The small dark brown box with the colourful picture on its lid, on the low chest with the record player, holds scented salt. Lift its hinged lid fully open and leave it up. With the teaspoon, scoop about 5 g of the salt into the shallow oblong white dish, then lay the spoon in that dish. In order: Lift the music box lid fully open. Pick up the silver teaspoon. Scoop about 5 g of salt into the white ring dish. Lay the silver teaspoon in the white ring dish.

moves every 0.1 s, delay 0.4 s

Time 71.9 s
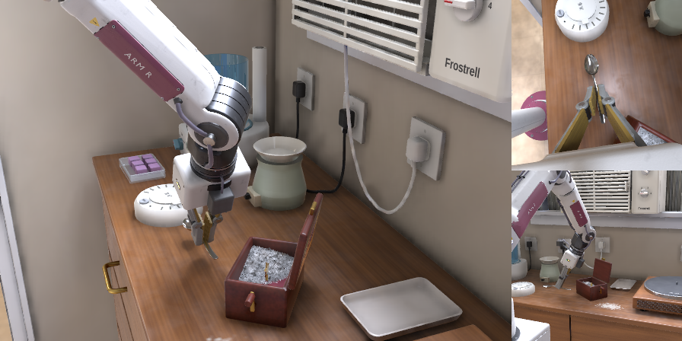C523 R479617460486588545592494539006

R515475462484519498500
R516484459484519499500
R517493456484519499500
R518498454484519498500
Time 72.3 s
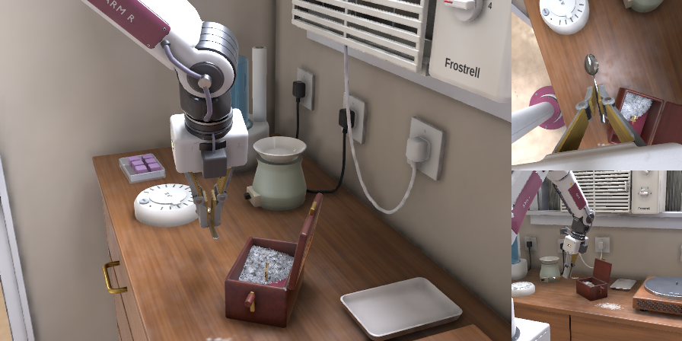C523 R483604450496595532598497520006

R518500454484519498500
R516501457485517498500
R513501465488514499500
R509500475491510499500
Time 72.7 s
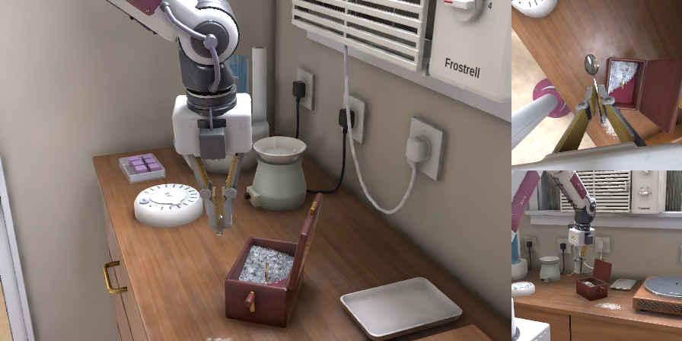C523 R488598437503599515600497499006

R505500486
hold
hold
R500500500499500500500
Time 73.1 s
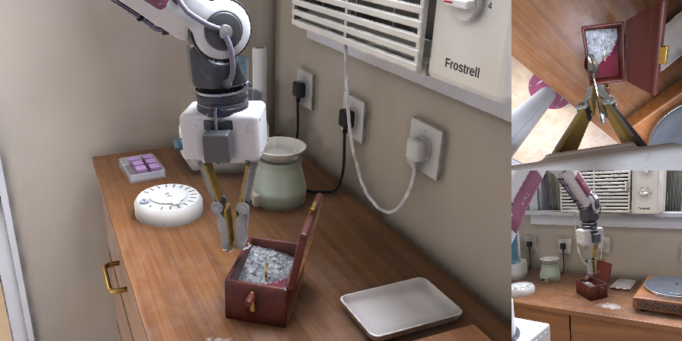C523 R493598423506600499598494481006

R500500500
hold
hold
R501506502498501500500
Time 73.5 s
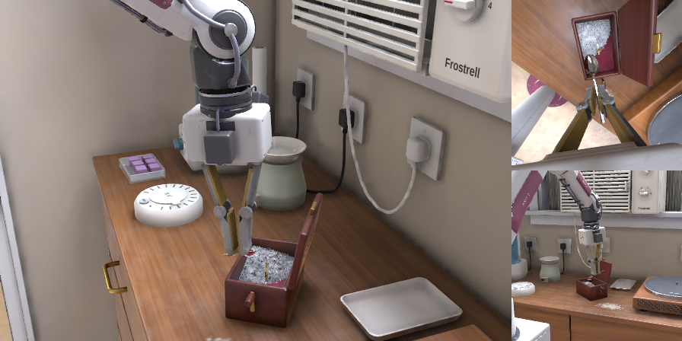C523 R494598421506600495597493478006

R501513504496501501500
R502521507495501501500
R502525508495501501500
R503524510497502501500
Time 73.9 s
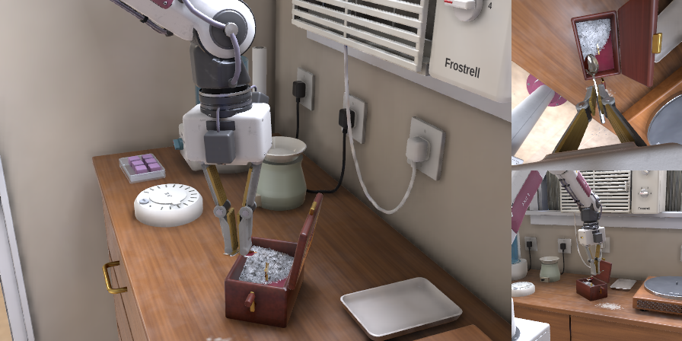C523 R494599421506600494597492478006

R503518511499502501500
R504511514502501500500
R504506516503500500500
R505503517504500499500
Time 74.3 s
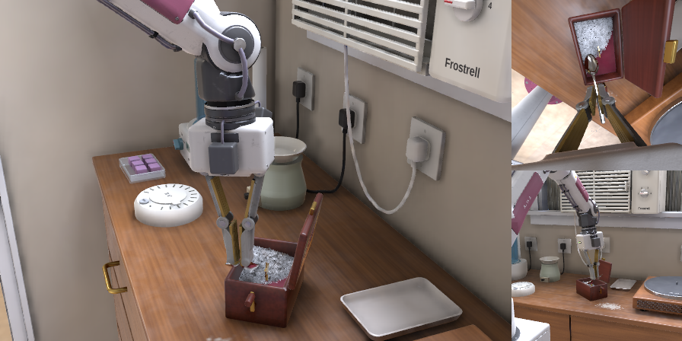C523 R495605423505599489597493477006

R505502517504500499500
R505501517504500499500
R504502516505500499500
R503501511508500498500
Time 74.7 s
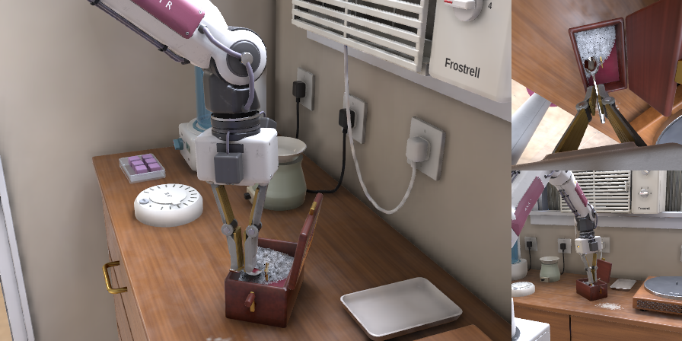C523 R496609427504599490597493475006

R501501505511500496500
R500499499515500495500
R499499495517500495500
R498498493519500495500
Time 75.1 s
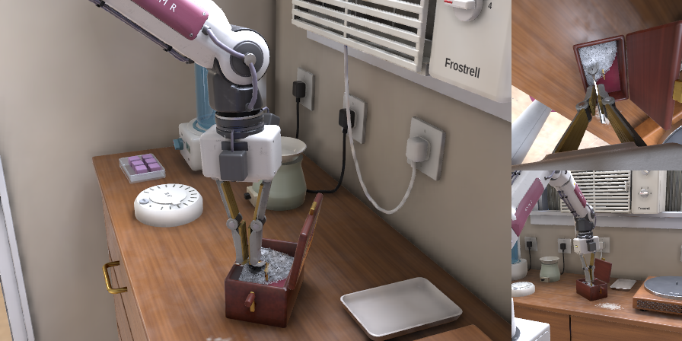C523 R498609433505600495597494475006

R498498491519500495500
R497498490519500495500
R497498489519500495500
R498498488519500495500
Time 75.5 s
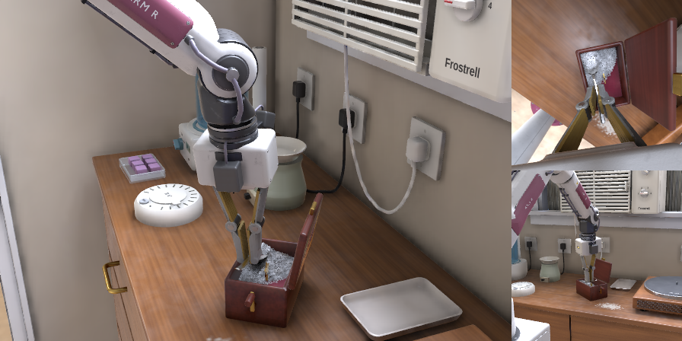C523 R497609432511598514596493474006

R499497487519500495500
R501497489516500495500
R501497492512500496500
R501498496
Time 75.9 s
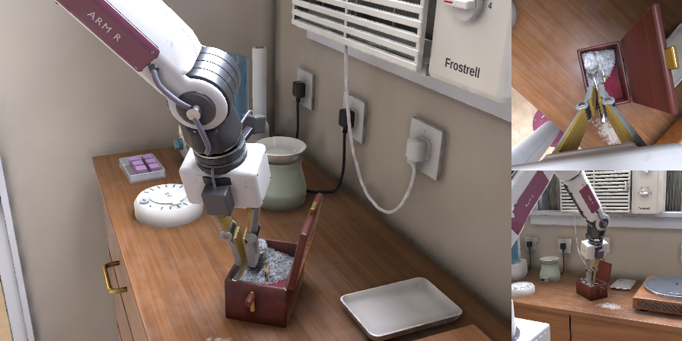C523 R496609429517592535596493472006

hold
hold
hold
hold
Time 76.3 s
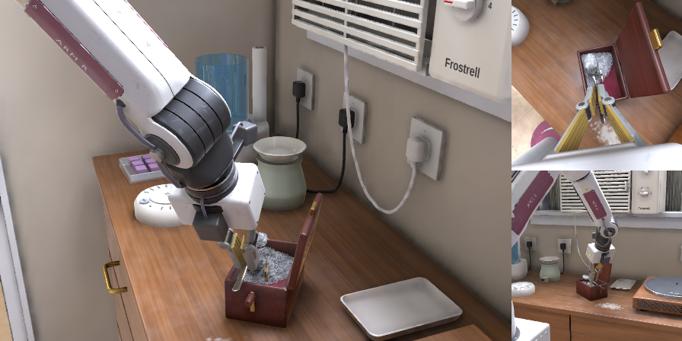C523 R497608426521585548595493471006

hold
R500496495500501500500
R499491488499502501500
R499487473497505501500
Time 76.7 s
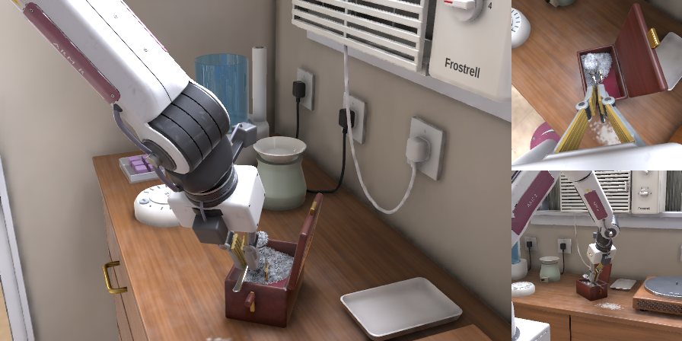C523 R497608426521585549595493471006

R498486460495508502500
R498487449494510503500
R498488445494511504500
R501489447494512503500
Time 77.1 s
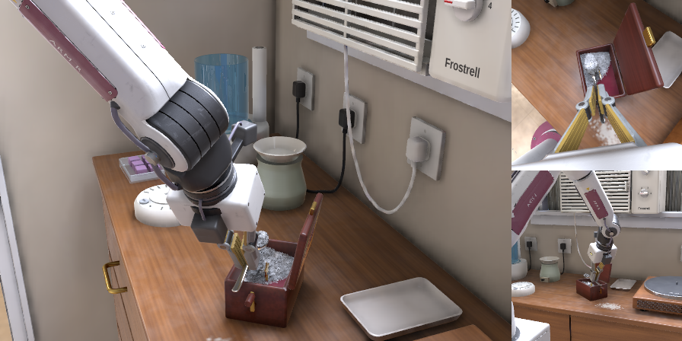C523 R497606424521585548595493470006

R506491452495513503500
R515495462495513502500
R524500471496514501500
R534506484496513499500
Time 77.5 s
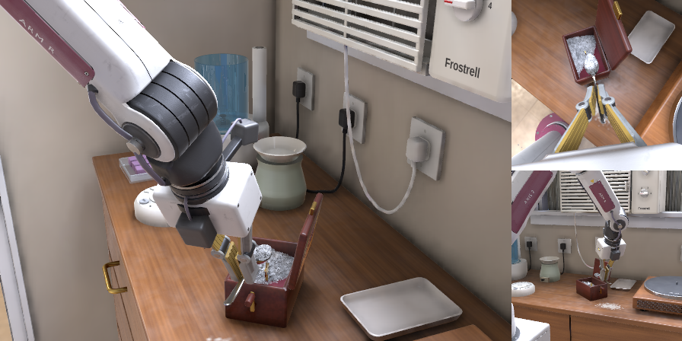C523 R496602405524589539591494458006

R541509495497512498500
R545512505498508497500
R545514510499504497500
R542515514500500496500
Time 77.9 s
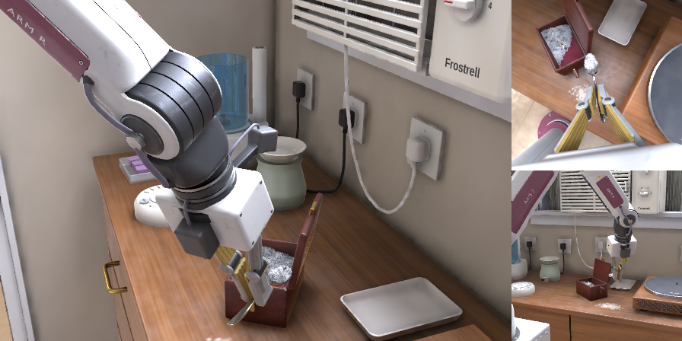C523 R501601395527591532584494447006

R540516517500497496500
R539516518501495496500
R538516519501494496500
R538516519501494496500
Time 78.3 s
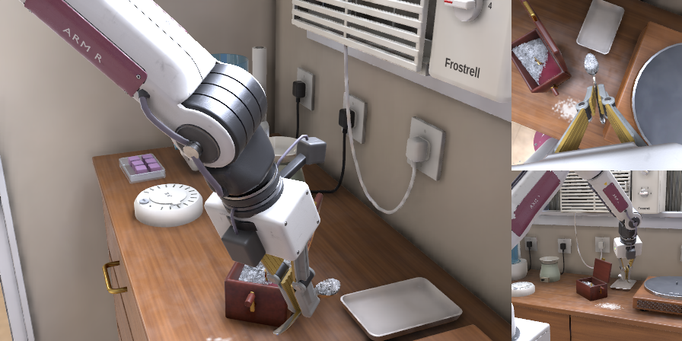C523 R515605396532591528579491440006

R538516519501494496500
R538516519501494496500
R538515518500494496500
R536515518500494496500
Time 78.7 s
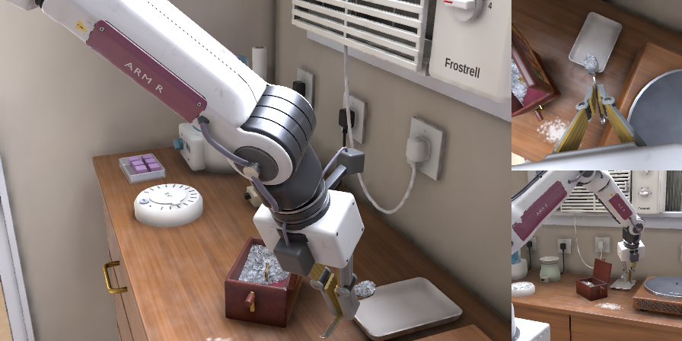C523 R528610402533589530582488444006

R535513516498493496500
R529508512495492496500
R523501508490490495500
R515494504486488494500
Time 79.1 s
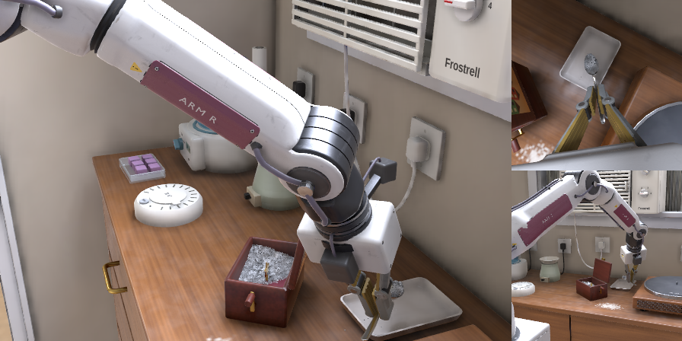C523 R541615408534588533585485450006

R511491501483487494500
R509490500481486494500
R509490499481486494500
R510490498480486494500
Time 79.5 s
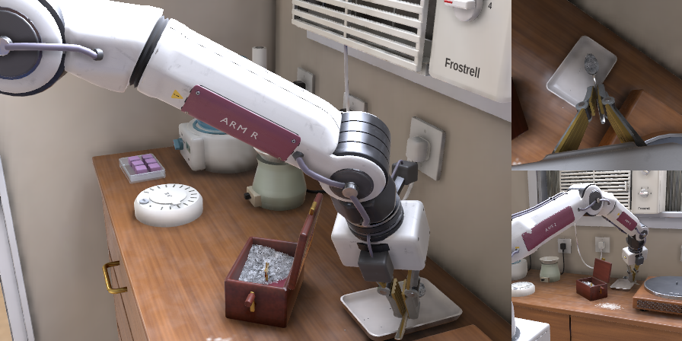C523 R550618412535589530589478460006

R510492498481486495500
R510493498480486495500
R510494497480486495500
R509494498480486494500
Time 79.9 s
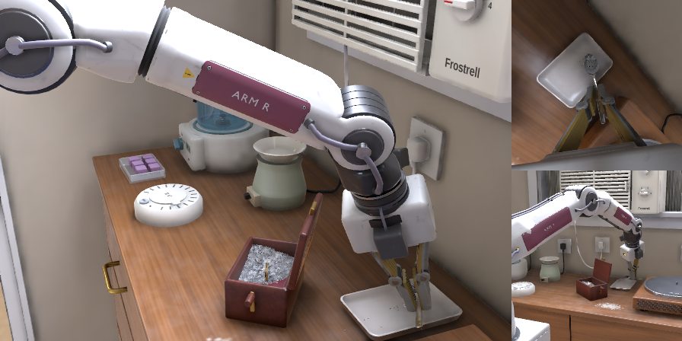C523 R553614412537591517592466480006

R509494499481486494500
R507495502481486494500
R507494503480486494500
R505494505480486494500
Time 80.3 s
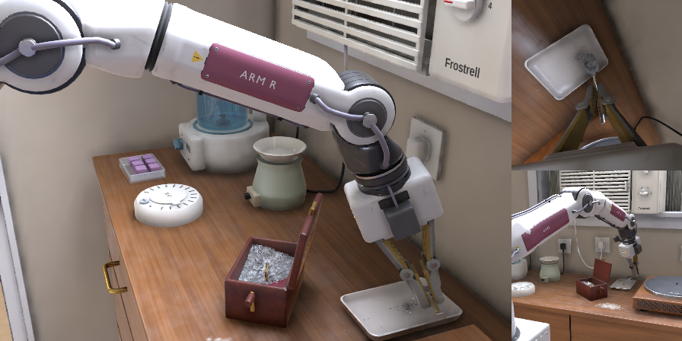C523 R557612411541591503591459504006

R505494506480486495500
R504494508481486495500
R504494509481486495500
R503494511481486494500
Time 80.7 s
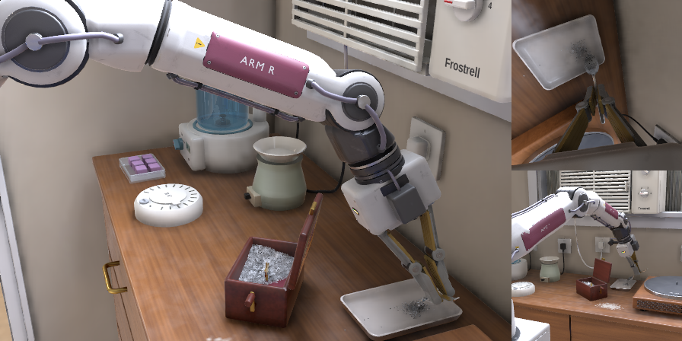C523 R559610412548587489585457531006

R502494512480486494500
R501495512482487495500
R501496511484488496500
R501497507490492497500
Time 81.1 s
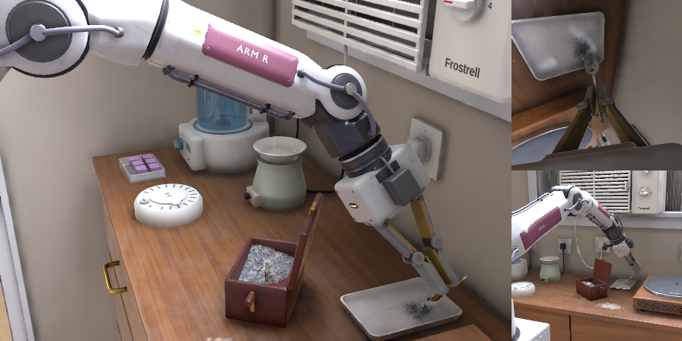C523 R561608414556580479575461553006

hold
R500499500498499499500
hold
hold
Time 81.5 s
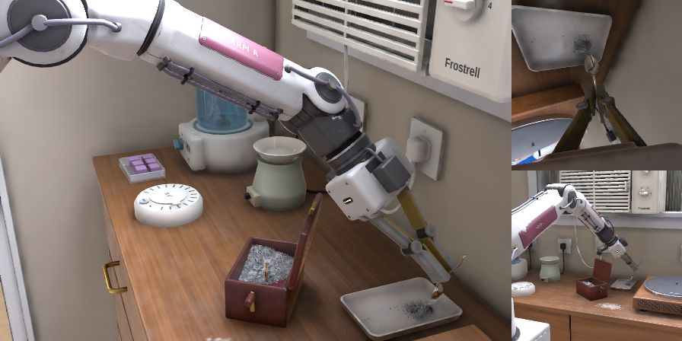C523 R561607418563572473565469570006

hold
R500500500
hold
R500500500501501500500
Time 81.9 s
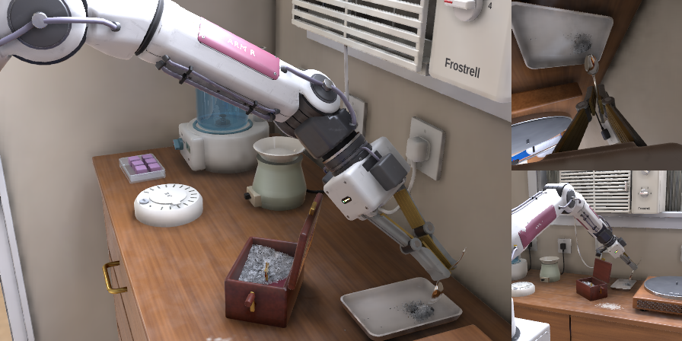C523 R561606418564571472564470571006

R499501500503503501500
R499502499507506502500
R498504498512510503500
R497505498515513503500
R497506498517515504500
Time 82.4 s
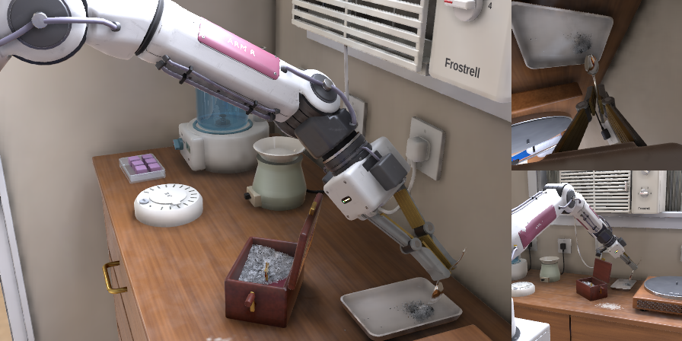C523 R561606418564571472564470571006

R497506499518515504500
R497506498519516504500
R496506499519516504500
R495507499519516504500
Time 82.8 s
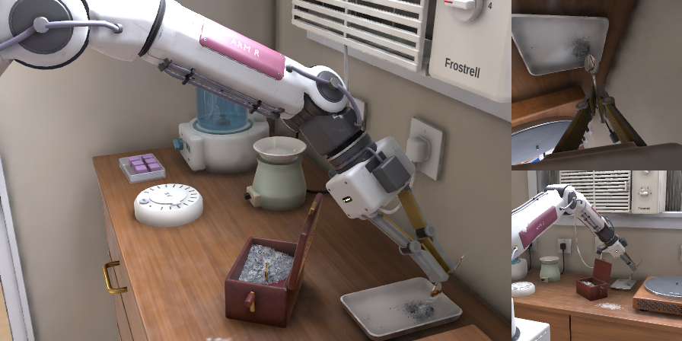C523 R560608418559577475572464558006

R494508500519515505500
R494508500519515504500
R495508500518516505500
R495507501518516504500
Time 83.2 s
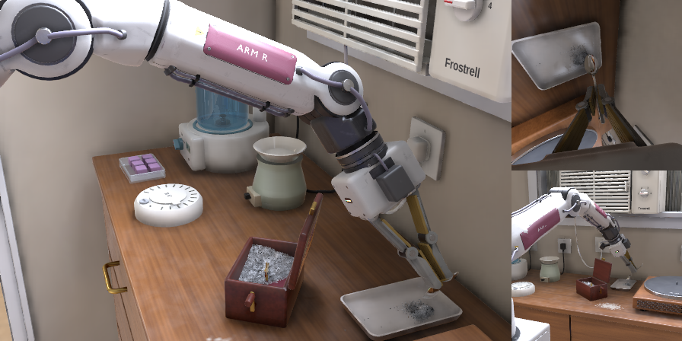C523 R559609417552583481582457539006

R494508502518516504500
R493508502519516504500
R493508504519515504500
R493509503519515505500
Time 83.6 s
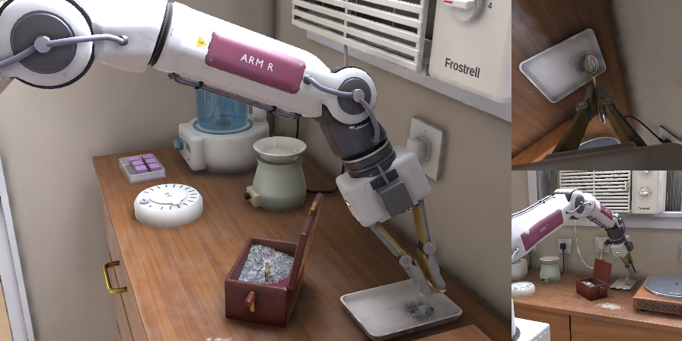C523 R557612417545589492589456511006

R493509503519515504500
R493508504519516504500
R493508505519516504500
R493508506518516505500
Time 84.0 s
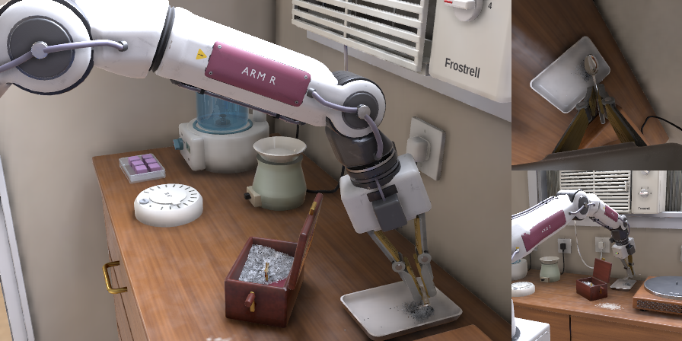C523 R555615418540591502591460488006

R492509507518515505500
R492508508518516504500
R493509507518515504500
R493509507517514503500
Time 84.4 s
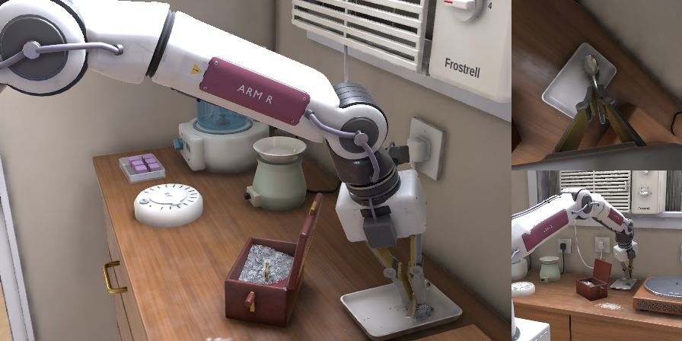C523 R553617419538592514588469464006

R495510505513510503500
R496511503508507502500
R499510501504503501500
R499509501502501500513
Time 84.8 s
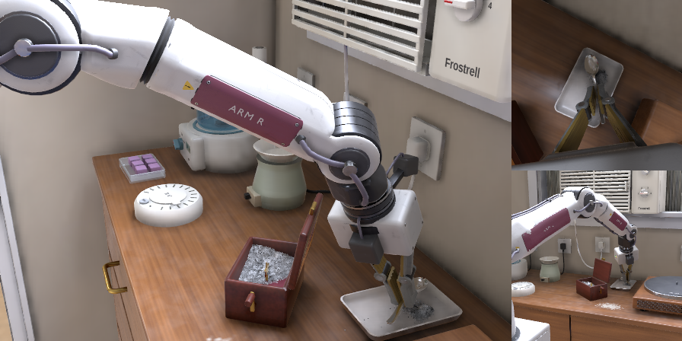C523 R551620422537589526581483444006

R500506500
hold
hold
hold
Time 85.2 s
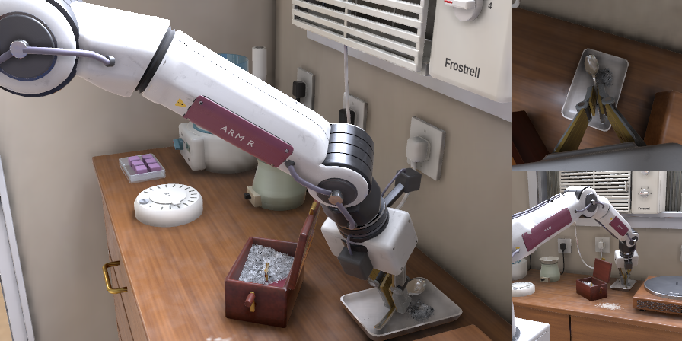C523 R549624423537587533575493435006

hold
hold
hold
hold
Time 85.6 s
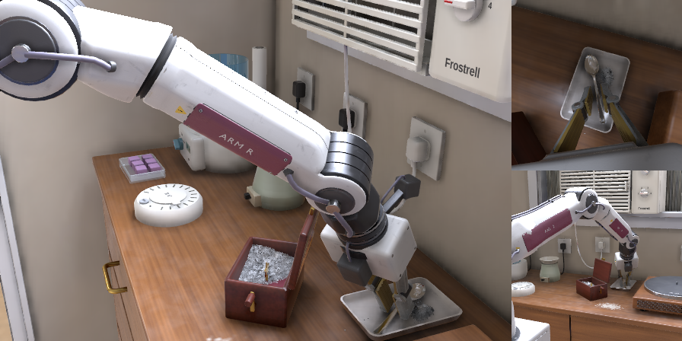C523 R549625423538586534575493435019

hold
hold
R498496499
R496492497
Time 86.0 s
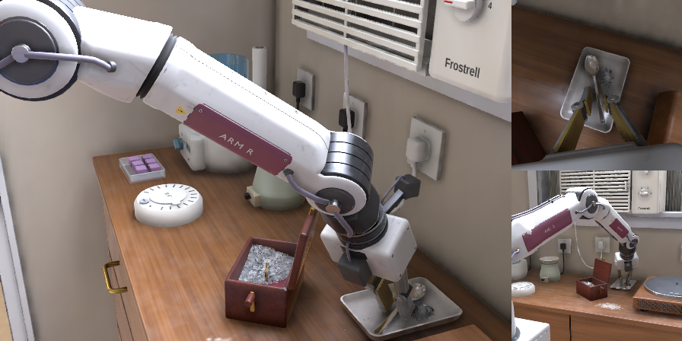C523 R549625423538586534575493435019

R493482495
R490473492500501501505
R486460492
R483451492499500502511
